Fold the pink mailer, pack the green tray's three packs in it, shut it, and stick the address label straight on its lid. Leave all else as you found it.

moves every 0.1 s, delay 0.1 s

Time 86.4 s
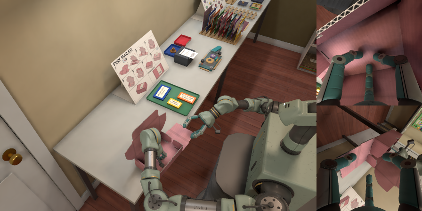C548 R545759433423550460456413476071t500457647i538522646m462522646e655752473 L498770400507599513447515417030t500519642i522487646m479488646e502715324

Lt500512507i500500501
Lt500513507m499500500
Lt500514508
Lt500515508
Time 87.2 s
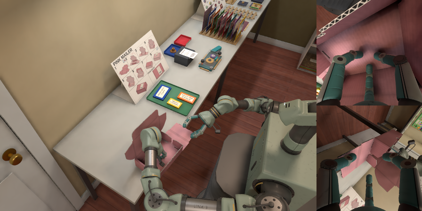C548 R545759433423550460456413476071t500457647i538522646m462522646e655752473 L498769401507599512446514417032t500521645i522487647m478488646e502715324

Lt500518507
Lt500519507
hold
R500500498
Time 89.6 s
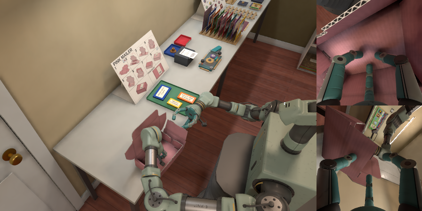C548 R529739431434498425502400502071t500457646i538522646m462522646e636761468 L499769401507599512446514417033t500523645i522487647m478488647e502715325

R483501489494495505500
R490510493
R497521497499499501500
R500526499t500499500 Lt500517506
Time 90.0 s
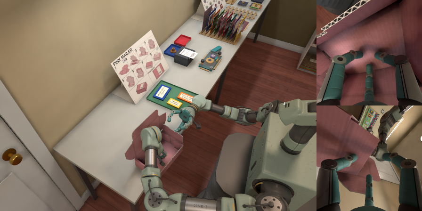C548 R524740427439488422508401509069t500459646i538522646m462522646e627765463 L499769401507599512446514417033t500523645i522487647m479487646e502715325

R501520499499500500500t500498500
R500510499
Rt500497501
hold
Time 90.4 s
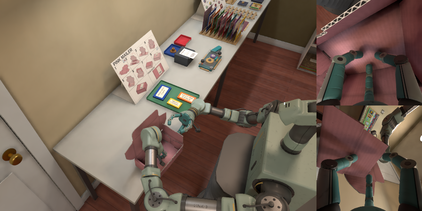C548 R524746427439487422508401510068t500461646i538522646m462522646e628767461 L499769401507599512446514417033t500523645i522487647m479487646e502715325

Rt500495501
R499501500501500499500t500503501i496498500m504498500 Lm499500501
R498502499504500497500t500511500i490494500m510494500
R497504498506500495500t500511500i490494500m510494500
R496504497508500493500t500499500i490494500m510494500
R496504497509500493500t500501500i499499500m501500500 Lt500516506
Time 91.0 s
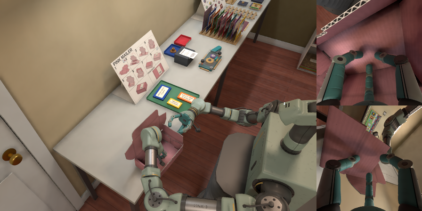C548 R524747427439492421505400506052t500468647i531518646m470517646e628765463 L499769401507599512446514417033t500523645i522487647m478487647e502715325

R496504497510500493500t500510497i489494496m511494496 Lm500500499
R496505498510500492500t500521492i477487488m523487488
R496504498510500492500t500530486i465480478m535480478
R496503499510500492500t500525487i471483480m529483480
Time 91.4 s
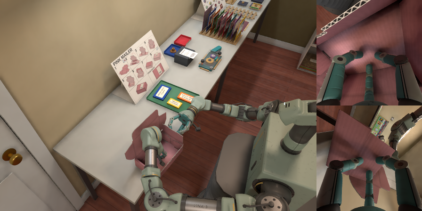C548 R523749426438507421496400494025t500480643i518510643m482510643e627761468 L499769401507599512446514417033t500523645i522487647m479487646e502715325

R497503498509500493500t500511496i486492493m514492493
R497503499508500493500t500482509i516511511m484510511
R498502498507500494500 Lm499500501
R498503499507500494500i515510508
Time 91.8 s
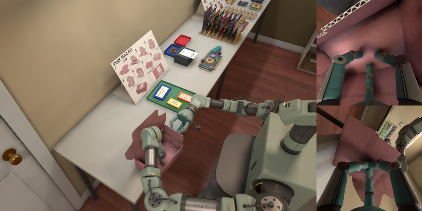C548 R522750425440520423488402484000t500492640i506502637m495503637e625756474 L499769401507599512446514417033t500523645i522487647m479488646e502715325

R499505499508500494500i510506504m490506504
R498507499508500493500i507504502m493504502
R499511498506500495500m494503502 Lt500516507
R498514498504500497500i505501502 L502518500
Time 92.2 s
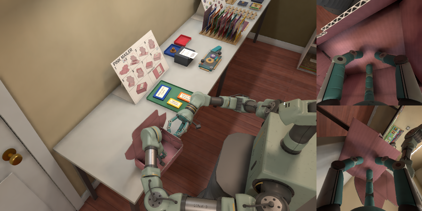C548 R522752425442533426480406474034t500475647i521513646m479513646e623752477 L499769401507599512446514417033t500523645i522487647m478487647e502715325

R499515498m497500501 L502513500
R498514498i502498501m498498501 L502506500
R498511498m499497500 L503493499504502496500
R499508497i500494499m499495500 L504477497507503495500t500515504
